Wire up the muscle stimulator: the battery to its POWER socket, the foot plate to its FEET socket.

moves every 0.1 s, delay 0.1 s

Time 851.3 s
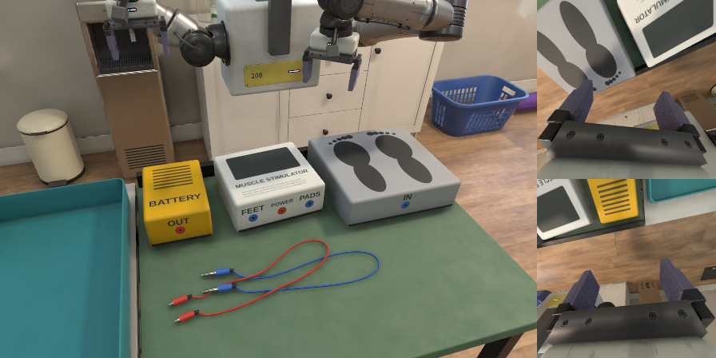C538 R434579460501600497403500474094e382540524 L537596462497600499407497535094e608570500

hold
R500497500 L500497500
R500490500e500491500 L500490500e500491500
R500482500e500482500 L500482500e500482500
R500476500e500477500 L500476500e500477500
R500475500e501477501 L500475500e499476500
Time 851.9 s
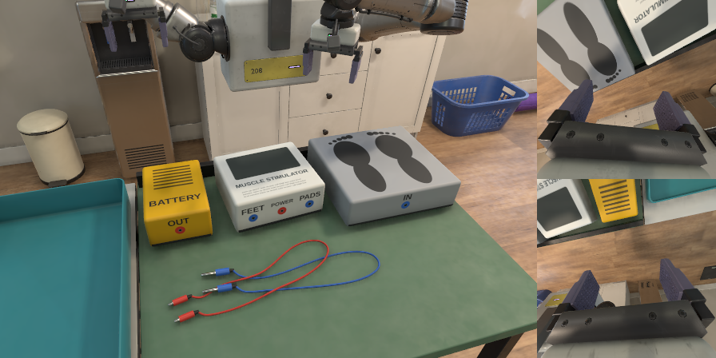C538 R434573460501600497403500474094e382536524 L537590462497600499407498535094e608566500

R500476500e501477500 L500476500e499477500
R500480500e500479500 L500481500e500479500
R500487500e498483499 L500487500e501484499
L500495500
hold
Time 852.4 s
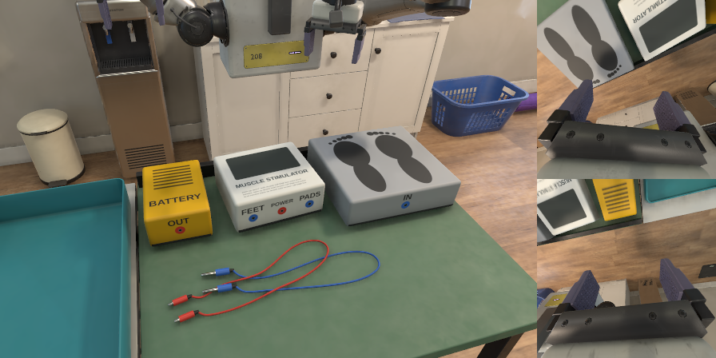C538 R434563460501600497403500474094e382524524 L537580462497600499407497535094e608555500

R500501500
hold
hold
B500498503
B500489514
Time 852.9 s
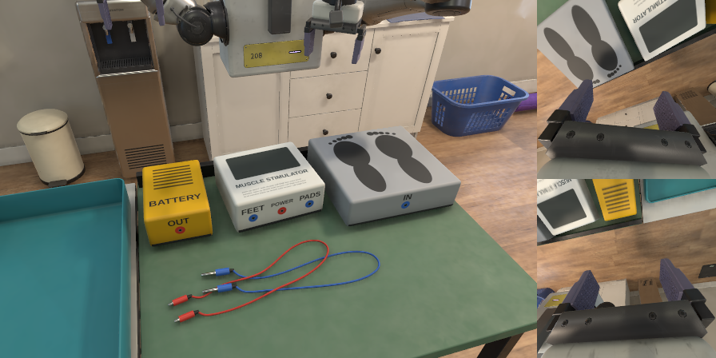C538 R434563460501600497403500474094e381524524 L537580462497600499406497535094e608555500

B500474531
B499460547
B497450559
B496446564
B494447564
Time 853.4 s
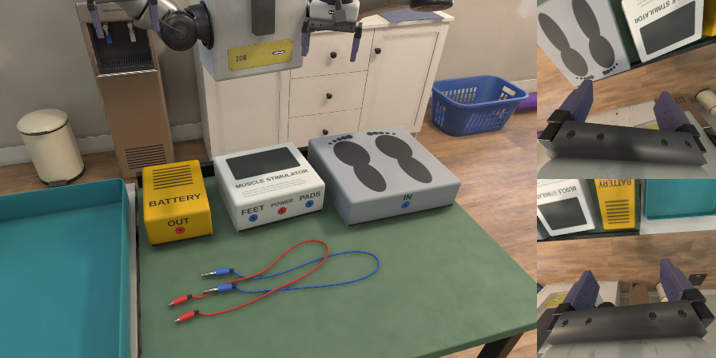C538 R433563446502600497409500460094e374524505 L535580464497600498402497521094e601555510

B491454556
B491465544
B494479527
B498493511
hold
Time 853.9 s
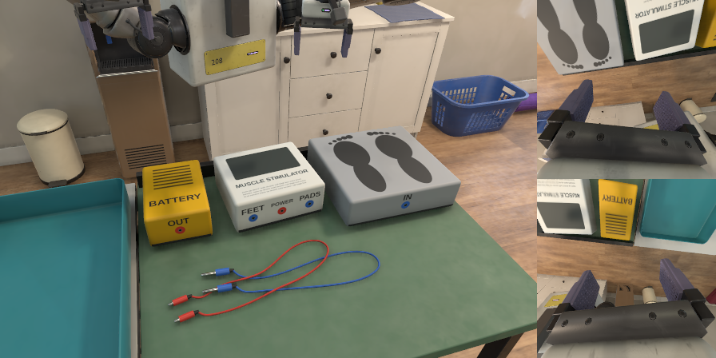C538 R434563433502600497416500445094e365524479 L531580468497600498400497504094e588555526

hold
hold
hold
hold
hold
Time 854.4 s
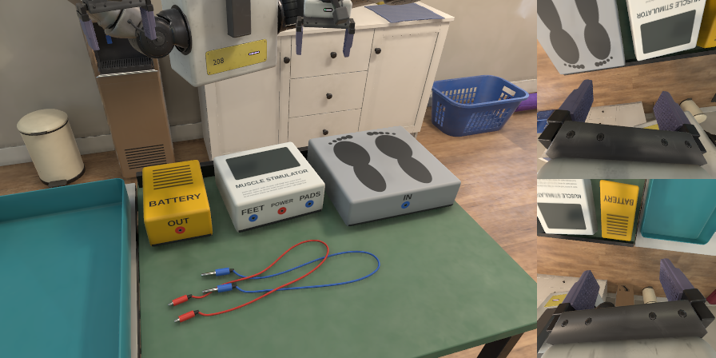C538 R435563434502600497416500445094e365524479 L532580468497600498400497505094e588555526

hold
hold
R492501493500500498460
R483502486500500495460
R472506478499499492460
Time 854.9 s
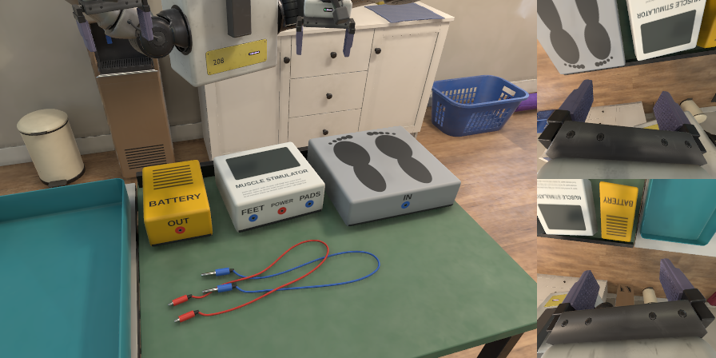C538 R433563432504600497416502445094e364525479 L532580468497600498400498505094e588555526

R464510472498498490500
R460517468499497489500
R460524466499496489460
R463532466499495490460
R467538467499494491466
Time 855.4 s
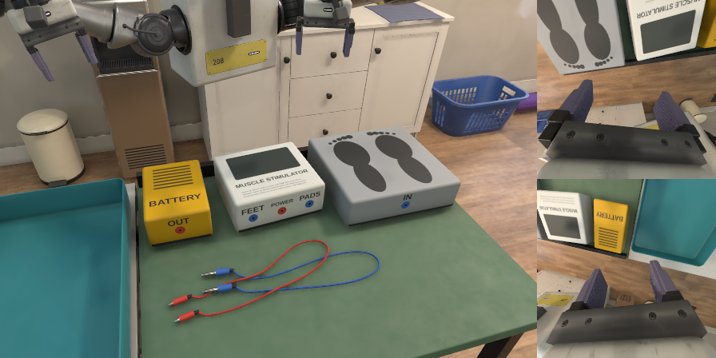C538 R413572416524597496421517441062e349549474 L532580468497600498400497505094e588555526

R475544468499492492500e491541491
R483548469499490493500
R491551471499489494500
R499553472499487495500
R509553473499485496500
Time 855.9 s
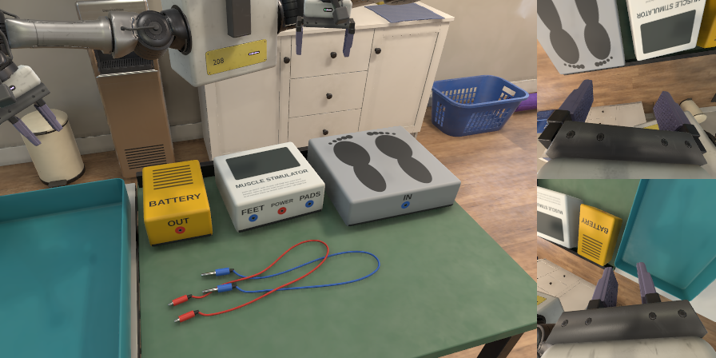C538 R404597400538593501436527428032e345570468 L532580468497600498400497505094e588555526

R517553474498484497500
R525550477497483498500
R531547479497482500500
R537544480497481501500e538553469
R541541481496479502500e542542471
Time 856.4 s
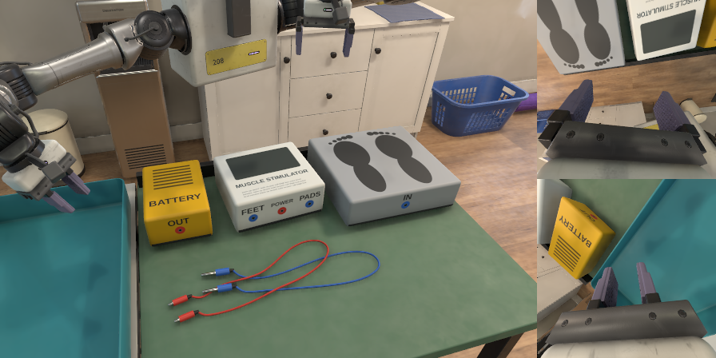C538 R416623387540591511463527411032e356597453 L532580468497600498400497505094e588555526

R544537482494478504500
R546535483493477505500
R548532484492476506500
R549529484492475508500
R548524484490475510500
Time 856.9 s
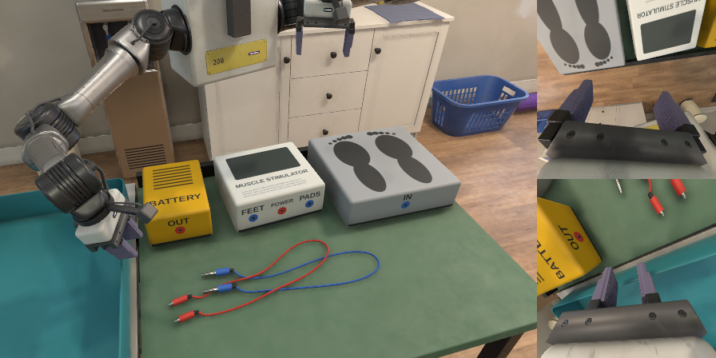C538 R440643378526595515503514401032e381614438 L532580468497600498400498505094e588555526

R546520484489475511500
R539514485489478510500
R531509487491481509500
R521505490493486508500
R514502493495491506500
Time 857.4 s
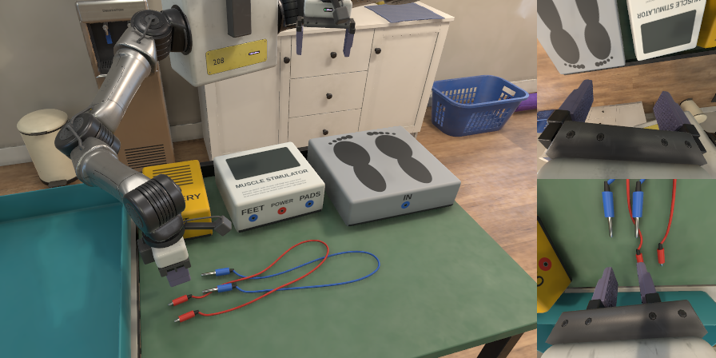C538 R461651370504600504541502409032e405616430 L532580468497600498400498505094e588555526

R506500496497495503500
R502500499
hold
hold
hold
